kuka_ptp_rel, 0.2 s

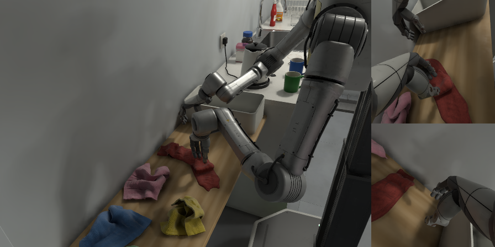R joints 32 24 -64 97 4 -74 71, 589 -40 91, -1 0 -100, 100 7 -1, 59, tips 12 13 134, 25 88 136, 6 89 135, -11 89 132. L joints 8 32 -39 116 31 -71 -4, 463 160 66, -10 13 -99, -60 78 16, 30, tips 15 -28 134, 24 -73 135, 6 -74 135, -11 -74 131. Torso joints 926. Camera 139 1014 818, 35 -77 -54, -92 -38 -6

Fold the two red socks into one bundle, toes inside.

R: PTP_REL {A1 0.02, A2 -0.01, A3 0.00, A4 -0.05, A5 0.03, A6 0.04, A7 -0.01}
R: GRIP(59.5)
L: PTP_REL {A1 -3.77, A2 2.82, A3 1.94, A4 2.62, A5 1.35, A6 4.06, A7 -1.97}
L: GRIP(29.9)
